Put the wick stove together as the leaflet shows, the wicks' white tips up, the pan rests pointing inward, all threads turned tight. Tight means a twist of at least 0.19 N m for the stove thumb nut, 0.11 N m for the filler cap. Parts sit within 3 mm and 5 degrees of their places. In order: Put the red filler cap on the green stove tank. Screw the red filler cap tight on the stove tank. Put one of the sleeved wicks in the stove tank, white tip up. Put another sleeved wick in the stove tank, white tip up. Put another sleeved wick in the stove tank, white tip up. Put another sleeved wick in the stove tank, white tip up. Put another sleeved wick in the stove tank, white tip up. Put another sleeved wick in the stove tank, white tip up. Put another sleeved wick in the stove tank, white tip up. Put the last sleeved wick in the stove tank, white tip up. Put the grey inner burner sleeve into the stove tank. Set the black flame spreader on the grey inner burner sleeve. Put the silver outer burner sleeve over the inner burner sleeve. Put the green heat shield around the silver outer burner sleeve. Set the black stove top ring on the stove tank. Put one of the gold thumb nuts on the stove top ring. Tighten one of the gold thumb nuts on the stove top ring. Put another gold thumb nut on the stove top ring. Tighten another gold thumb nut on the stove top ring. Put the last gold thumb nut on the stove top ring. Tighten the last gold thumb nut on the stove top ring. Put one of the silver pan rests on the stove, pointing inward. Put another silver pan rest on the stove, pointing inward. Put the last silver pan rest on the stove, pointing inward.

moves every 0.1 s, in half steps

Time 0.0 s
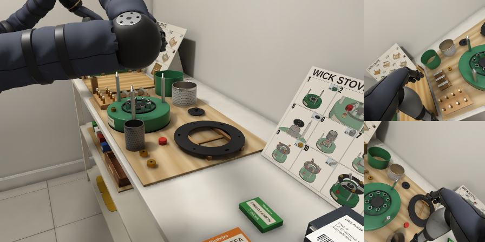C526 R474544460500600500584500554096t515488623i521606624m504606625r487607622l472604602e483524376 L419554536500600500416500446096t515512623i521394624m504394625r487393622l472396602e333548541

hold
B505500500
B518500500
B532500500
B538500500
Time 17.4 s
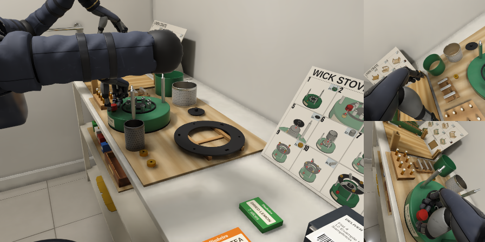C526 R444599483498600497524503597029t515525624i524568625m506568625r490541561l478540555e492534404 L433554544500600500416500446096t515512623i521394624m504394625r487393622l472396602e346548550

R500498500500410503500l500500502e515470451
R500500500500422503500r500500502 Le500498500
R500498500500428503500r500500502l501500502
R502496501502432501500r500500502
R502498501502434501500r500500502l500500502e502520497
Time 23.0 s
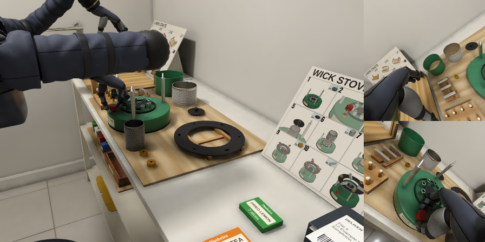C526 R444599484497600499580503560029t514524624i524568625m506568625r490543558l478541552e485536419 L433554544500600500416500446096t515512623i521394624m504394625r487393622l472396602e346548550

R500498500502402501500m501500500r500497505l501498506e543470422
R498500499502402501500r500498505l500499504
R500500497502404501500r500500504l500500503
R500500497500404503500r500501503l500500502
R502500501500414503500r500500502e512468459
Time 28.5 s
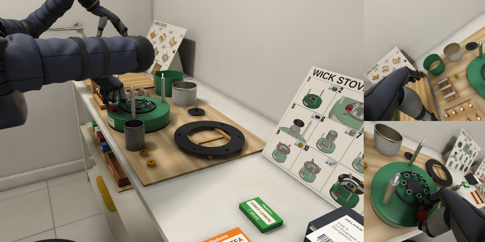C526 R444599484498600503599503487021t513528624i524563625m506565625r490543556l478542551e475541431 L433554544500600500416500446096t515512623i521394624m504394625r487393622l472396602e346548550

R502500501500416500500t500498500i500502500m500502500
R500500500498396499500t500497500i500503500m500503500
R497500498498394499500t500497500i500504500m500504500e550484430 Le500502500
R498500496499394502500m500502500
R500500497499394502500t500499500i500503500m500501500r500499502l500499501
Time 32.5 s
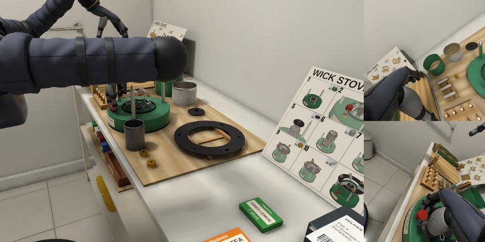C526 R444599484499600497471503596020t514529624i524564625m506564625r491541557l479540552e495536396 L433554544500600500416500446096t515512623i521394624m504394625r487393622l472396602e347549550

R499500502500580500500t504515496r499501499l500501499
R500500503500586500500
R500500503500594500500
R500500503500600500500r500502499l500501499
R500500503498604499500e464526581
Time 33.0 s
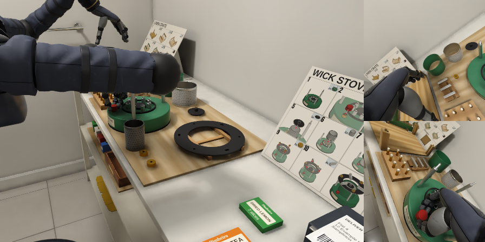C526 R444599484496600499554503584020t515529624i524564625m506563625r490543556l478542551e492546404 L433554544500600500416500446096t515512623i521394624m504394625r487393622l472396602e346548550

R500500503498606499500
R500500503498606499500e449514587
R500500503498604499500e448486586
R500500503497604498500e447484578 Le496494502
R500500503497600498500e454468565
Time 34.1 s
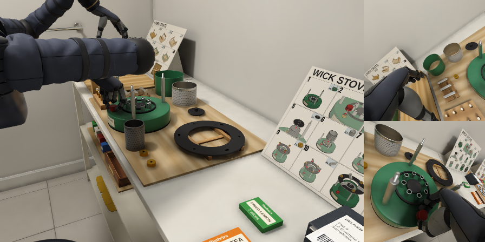C526 R444599484498600503598502483020t513529624i524563625m506564625r490543556l478542551e475543431 L433554544500600500416500446096t515512623i521394624m504394625r487393622l472396602e346548550

R502500501499492502500t500499500i500501500m500501500
R502500501499458502500t500498500i500502500m500502500
R500500503498420499500t500497500i500503500m500503500
R498500499498400499500i500503500
R498500496499396502500e549486431
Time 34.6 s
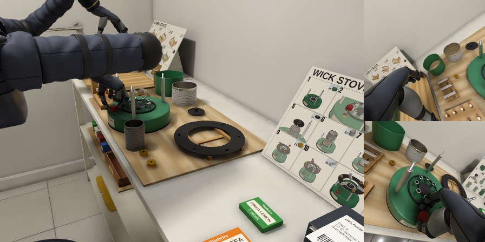C526 R444599485497600501594502533027t513525624i524566625m506567625r490543556l478542551e482538424 L433554544500600500416500446096t515512623i521394624m504394625r487393622l472396602e346548550

R498500496499396502500t501499500m500501500r500499502l500499501
R500500497500396500500i500501500r500497503l501497503
R500500497500396500500m501501500r500499505l501498505
R500500497500398500500t501500500r500499503e531476425
R500500497500406500500i500501500r500500502l500500502
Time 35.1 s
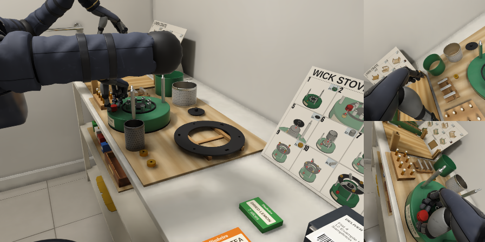C526 R443599484498600498525503597029t514525624i524568625m506569625r490541561l479539555e493533403 L433554544500600500416500446096t515512623i521394624m504394625r487393622l472396602e346548550

R501498498499414502500r500500502l500500503
R503498500500422503500r500500502
R503500500500430503500r500500502l500500503
R502500501500434503500r500500502
R502498501500434503500r500500502
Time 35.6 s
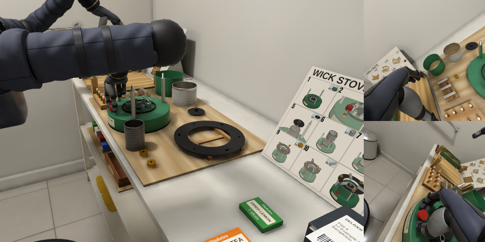C526 R443599483500600496454503589029t515525624i524569625m507569625r490541564l478539559e494529398 L433554544500600500416500446096t515512623i521394624m504394625r487393622l472396602e346548550

R502498501500428500500r500500502e498574509
R502500501500422500500e493592515
R501502498500416500500r500499501
R500500500500406500500
R499500502500398500500
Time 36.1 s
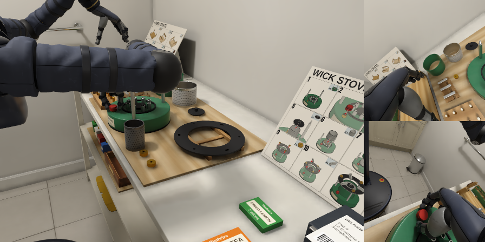C526 R444599483502600497405503533029t515525624i524569625m507569625r490540566l478539559e491545406 L433554544500600500416500446096t515512623i521394624m504394625r487393622l472396602e346548550

R500500503500396500500
R502500501500418500500e464498566
R500500500500460500500
hold
hold
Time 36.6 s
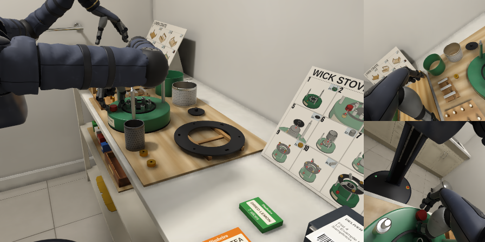C526 R444599484502600499403502476029t515525624i524569625m507569625r490540566l478539559e484546418 L433554544500600500416500446096t515512623i521394624m504394625r487393622l472396602e346548550

hold
hold
Rt500504500i500497500m500496500
R501500498500502497500t500505500m500495500
R501500498501504498500t500505500i500496500m500495500
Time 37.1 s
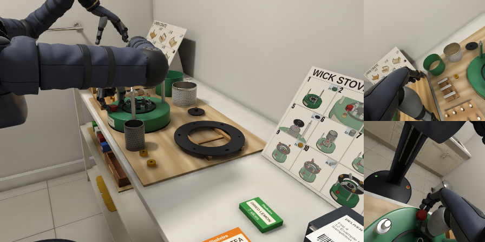C526 R444599484503600498403503477024t515527624i524567625m507566625r490540566l478539559e484546418 L433554544500600500416500446096t515512623i521394624m504394625r487393622l472396602e346548550

R500500500500504500500t500502500i500496500m499500500
R500500500500504500500t501499500
R500500500500510500500t501505499i499499500m500496499
R500500500500544500500t501511497i499498499m500494498r500500497l501500498
R500500500500582500500t501508498i499499499m500496499e535498436
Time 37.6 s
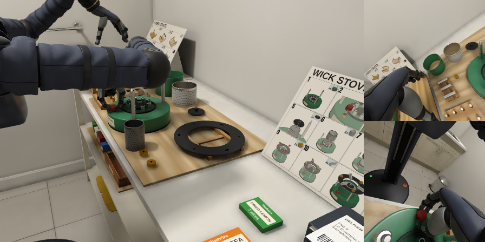C526 R444599484503600498401503486022t515528624i524565625m506565625r490540566l478539559e486547415 L433554544500600500416500446096t515512623i521394624m504394625r487393622l472396602e346548550

R501500498502600501500t501508498i500497499r500500497l501501497
R500500500502600501500t501509498m500496499r500500497e533478429
R497500500500590500500t501510497i499495499m500495498r500500497l500500498e525458446
R497500500500582500500t501511497m500494498r500500497l500500498e517446462
R499500502502576501500t502514496i499494498m500494497r500500497l500500498
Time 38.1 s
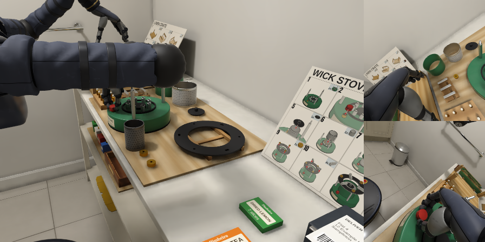C526 R444599484501600496431504573020t514529624i524565625m506564625r490540560l479540555e494538399 L433554544500600500416500446096t515512623i521394624m504394625r487393622l472396602e346548550

R499498502502572501500i499495499m500494498l500501498e505470484 Le500502500
R497498500500570500500r500501498l500501498e503514487 Le500500500
R499500502499574502500l500501498e501546493
R500500503500582500500
R499500502500586500500r499501499l500501499
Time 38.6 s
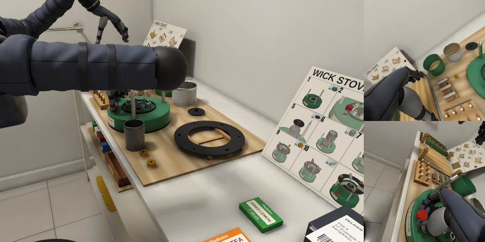C526 R444599484498600497495503600020t514529624i523564625m506564625r490541557l478541552e495541397 L433554544500600500416500446096t515512623i521394624m504394625r487393622l472396602e346548550

R499500504500594500500
R499500504498600499500
R500500503498602499500r500501499e463524580
R500500503498604499500
R500500503498604499500e449510587
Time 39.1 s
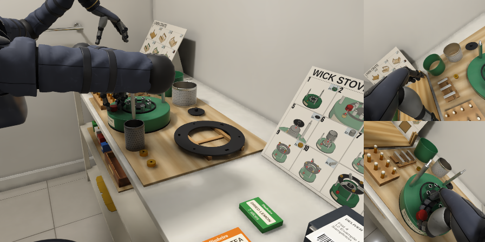C526 R444599484495600500576503565020t513529624i523564625m506563625r490542556l478542551e487549413 L433554544500600500416500446096t515512623i521394624m504394625r487393622l472396602e346548550

R500500503498604499500e449474587
R502500504497604498500e448474579
R502498504497598498500e452478564
R503498502498562499500
Re489490514
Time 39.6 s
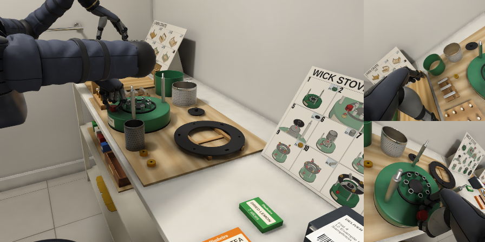C526 R444600484498600504599503486020t512529624i523563625m506564625r490542556l478542551e476544430 L433554544500600500416500446096t515512623i521394624m504394625r487393622l472396602e346548550

R502498501497504500500t506515496r500501500
hold
hold
Rt504511497i500497499m500495498
R503500502498492499500t501504499i500499499m500498499
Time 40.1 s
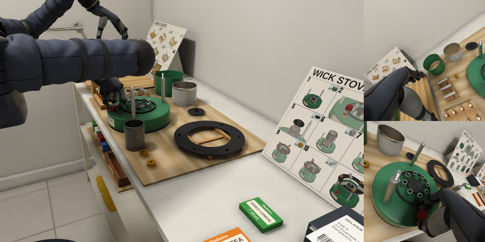C526 R444599484498600503599503485020t513529624i523564625m506564625r490543556l478542551e475543430 L433554544500600500416500446096t515512623i521394624m504394625r487393622l472396602e346548550

R503500502500456500500t500499500i500501500m500501500
R500498503499420502500t500498500i500502500m500503500
R500500500497404500500t500497500i500504501m500503500
R500500497498402499500i500503500e545490436
R498500496500402500500
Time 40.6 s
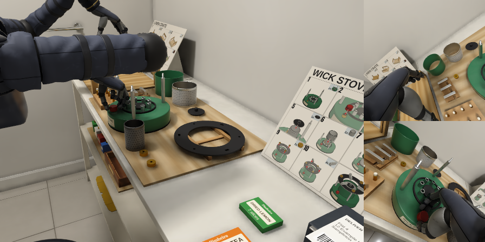C526 R444600485497600501586502551028t513525624i523567625m506568625r490543556l478542551e484538419 L433554544500600500416500446096t515512623i521394624m504394625r487393622l472396602e346548550

R500500497499400502500m500501500
R500500497500400500500t501500500i500501500r500500503l500500502
R500500497500402500500t502500500r500498506l501498505e533478429
R501500498500406500500r500499504l500499503
R501498498499412502500r500497504l501498504
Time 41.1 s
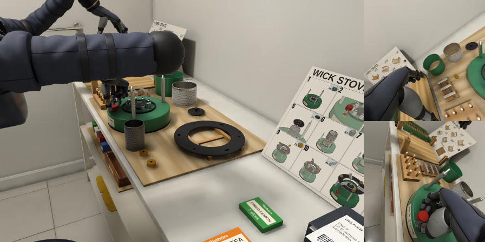C526 R443600484498600497511503599029t514525624i523568625m506569625r490541561l478541555e494533401 L433554544500600500416500446096t515512623i521394624m504394625r487393622l472396602e346548550

R502500497499420502500r500498504l500499504
R503500500502428501500l501499503
R503498502502434501500l500500502
R503498502502434501500r500501501
R500500500499434502500r500501501l500500501e499566504
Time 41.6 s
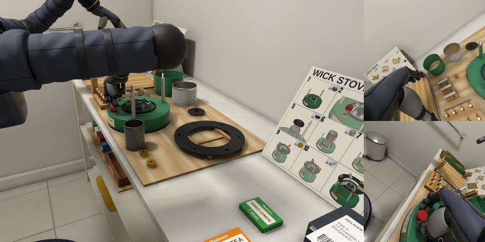C526 R444599484500600497445503584029t514525624i523568625m506569625r490540565l478539559e495531398 L433554544500600500416500446096t515512623i521394624m504394625r487393622l472396602e346548550

R501502498499432502500e494588511
R501502498500420500500
R503500500500408500500
R500500500500402500500
R499500502500404500500
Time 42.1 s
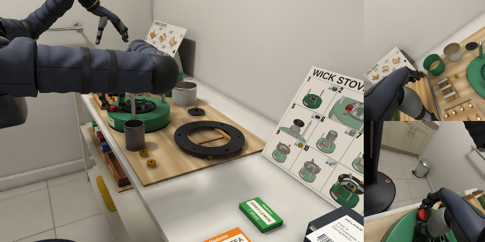C526 R444599484502600497402502520029t514525624i523568625m506569625r490540566l478539560e490547408 L433554544500600500416500446096t515512623i521394624m504394625r487393622l472396602e346548550

R499500502500434500500e472498555
hold
R501500498500496497500
hold
Rt501502500i500499500m500497500
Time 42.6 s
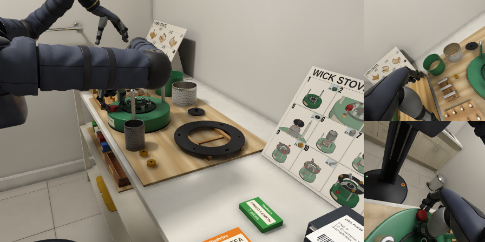C526 R444599484503600498400502491029t514525624i523568625m506569625r490540566l478539560e486547415 L433554544500600500416500446096t515512623i521394624m504394625r487393622l472396602e346548550

Rt501505500i500497500m500495500
R500500500500502500500m500495500
Rt500504500i500497500m500495500
R501500498500504500500t500499500i500496500m500499499
R501500498500504500500m500500499
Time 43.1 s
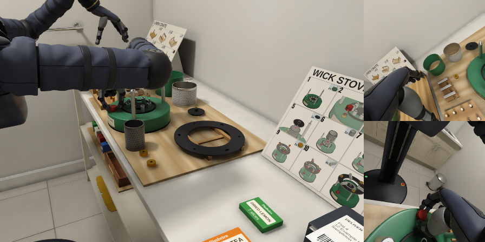C526 R444599484503600498400503493022t515527625i524565625m506564626r490540566l478539560e486547415 L433554544500600500416500446096t515512623i521394624m504394625r487393622l472396602e346548550

R503500500500506500500t501508498i500499499m500495498l500500499
R502500501500536500500t501517496i499495498m500491497r500500497l500500497
R500500500500572500500t501518495i499493498m500490497l501500497
R501498498501592498500t501515496r500500497e533484432
R500498500501596498500r500500497l501501498
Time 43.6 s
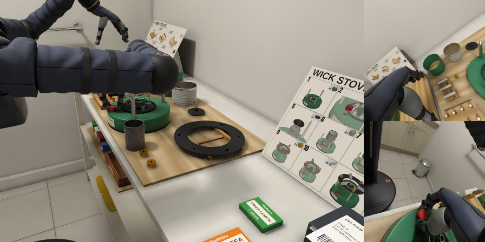C526 R444600484502600497408503539019t515530624i524564625m506564626r490540563l479539557e491546405 L433554544500600500416500446096t515512623i521394624m504394625r487393622l472396602e346548550

R500498500502588501500t502516495i498492498m500490496l501501498
R500500500502580501500t502519494i498491497m499489495r500500497l500500498e514458466
R500500500500576500500t502521493i498490497m499488495r500500497l500500498e508464481
R498498499500574500500l500500498e504510482
R499498502502574501500r500501498l500501498
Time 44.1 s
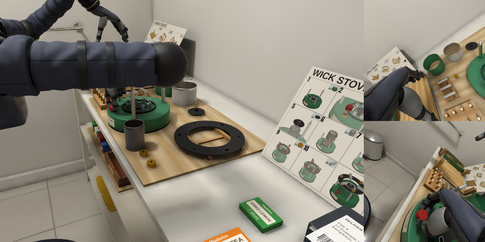C526 R444600484500600496460503592019t515530624i523564625m505563625r490540559l479540553e495540395 L433554544500600500416500446096t515512623i521394624m504394625r487393622l472396602e346548550

R500500500502580501500r500501498l500501498
R499500502500588500500
R500498503498592499500
R500498503498596499500i499491497r499501499l500501499
R500500503500598500500
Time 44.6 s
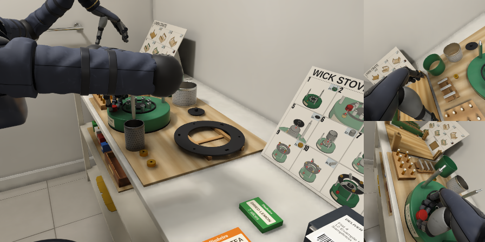C526 R444600484497600498532503595019t515529624i523563625m505563625r490541557l478541551e492547403 L433554544500600500416500446096t515512623i521394624m504394625r487393622l472396602e346548550

R500498503500598500500
R500498503498598499500t504522492r500502499e454520581
R502500501497598498500e456484582
R502498501497576498500e462466567
R501498498498538499500t510523493i499494498
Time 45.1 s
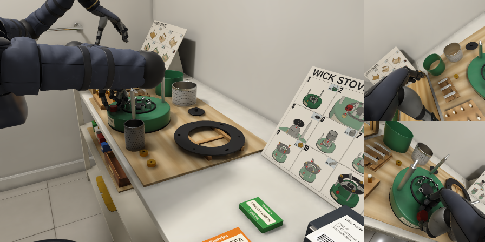C526 R444600484497600502595502530018t508529623i524561624m506564626r490543555l478542551e481548422 L433554544500600500416500446096t515512623i521394624m504394625r487393622l472396602e346548550

Rt512523493m500487494
Rt514523493
hold
R500498500498518499500e489500514
R502498501498546499500t514523492i498494498e478504528
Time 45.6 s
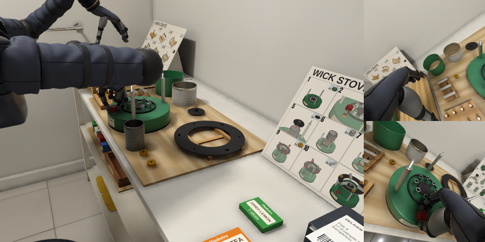C526 R444600484497600502598502521018t510529624i524562624m507563625r490543555l478542551e480547424 L433554544500600500416500446096t515512623i521394624m504394625r487393622l472396602e346548550

R500498503500548500500e477500530
R502498504500526500500
Rt515522492i498492497
hold
Rt516523492
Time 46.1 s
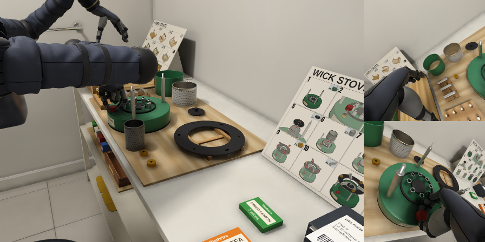C526 R444600484498600502600502500018t510530623i524562624m507563625r490543555l478542551e477548427 L433554544500600500416500446096t515512623i521394624m504394625r487393622l472396602e346548550

hold
Li501500500r500508501l500501501
Li502500500m501500500r500538496l502520507
Li502500500m502500500r502562471l505552498
Lr502552451l507561471
Lr503524453l505539452
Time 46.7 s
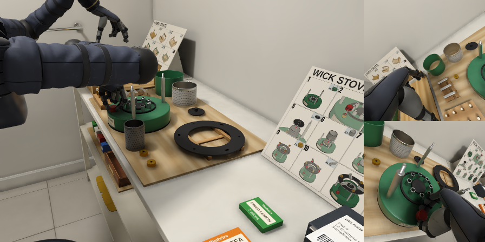C526 R444600484498600502600502500019t514529624i524562624m507563625r490543555l478542551e477548427 L433554544500600500416500446096t515512623i523394624m506394625r489456592l477450598e346548550

Lr501504474l502512465
Ll500499484
hold
Rt505512497i499496499m499494498 L499508502500502500500t500492501i500511501m500508500l500499497
R500496503t499500500i500499500m500499500 L495520503500506500500t500488501i500515501m500512500
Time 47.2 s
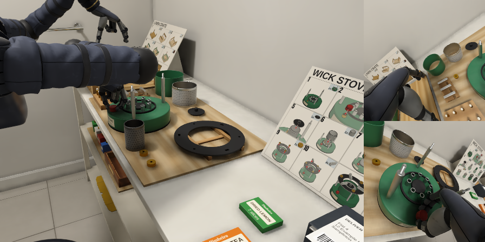C526 R444600484498600502600502500019t516528624i524562624m506563625r490543555l478542551e477548427 L433555544500600500415500447096t515510624i523398625m506396625r490460567l478461560e346548550

Rt500499500i500502500m500501500 L489538504500512500500t500487501i501513500m500512500
R502496501t501498500i500503500m500503500 L485554506500516500500t500488500i501511500m500512500
R500486500t501498500i500504500m500503500e500484503 L481564508500518500500t500487500i500512500m500512500
R500470500i500502500e502466504 L481568508500520500500t500488500i500512500m500512500
R511452499i500499500e510440497 L481572508500522500500t500488500i500512500m500512500
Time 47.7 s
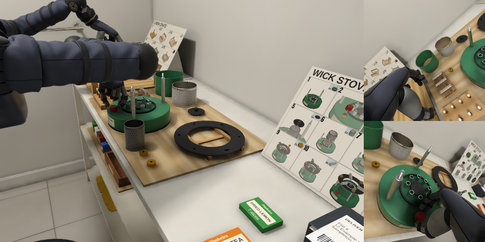C526 R444596484498600502600502500027t516525625i524566624m506567626r490543555l478542551e477544428 L429570546499600500408499460055t515489624i524421625m506417625r490460567l478461560e331548547

R532438495i500501501m500502500r500498504l500498504e520422485 L481574508500522500500t500490500i500512500m500512500
R556434490i500502501l500499503e528408464 L483572509500520500500t500491500i500512500m500512500
R575442488t499500500r500498507l501498506e530398449 L484572508500520497500t500491500i500505500m500512500
R588452482497498500500i500502500r500500504l500500503e525400439 L482572506500520497500t500490500i500505500m500505500
R593458479r500500504l500500503e525432436 L481572508500518500500t500496500m500504500
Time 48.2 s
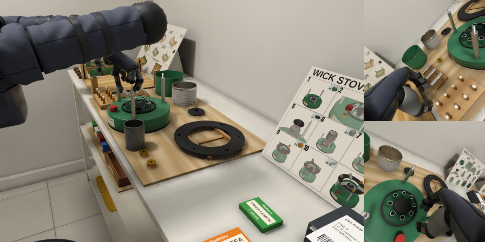C526 R460581482498600502600502500029t515524625i524568625m506569626r490541562l478540556e484519418 L424590548500600500402500479024t515474625i524434626m506435625r490460567l478461560e320543543

R594462474l500500502e530466429 L485566506500516500500t500496500
R595468473r500500502e530482429 L492556504500512500500t500494499i499504499m500505499r500499499
R596474469501498498500e527486427 L496548502t500498500i500500499m500501500
R595476463500498497500r500499501l501500501 L499540502i500499500
R592476458r500499501 L498528499
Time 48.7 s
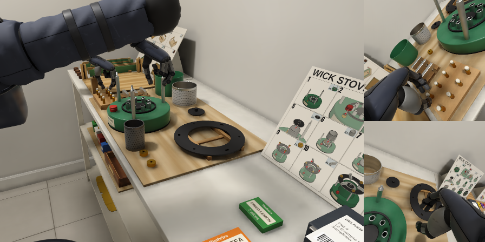C526 R487572474498600501600502502029t515524625i524569625m506569626r490541565l478540558e492513398 L422605550500600500401500488017t515469624i524438625m506437625r490459566l478461560e319544543

R589478455l500499501 L500512500
R588480452498498499500l500499501
R586482448e509496431
R584484444e507502429
R583484440e507514429
